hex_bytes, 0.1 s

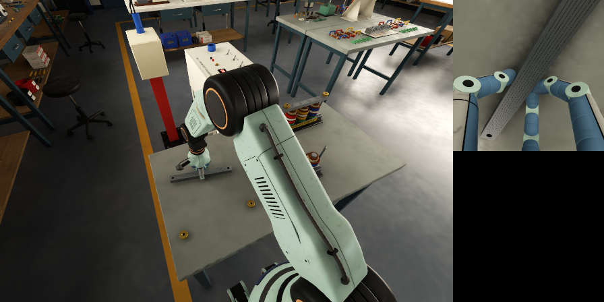R -111 694 470, 0 100 -1, -21 1 98, 16, tips 0 -26 146, 5 10 140, -6 10 141. Base. Camera 709, 0 76 65, 100 0 0

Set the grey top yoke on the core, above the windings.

7FF8017DB800800800FC98008008007CD8187DB8328187E1800800800
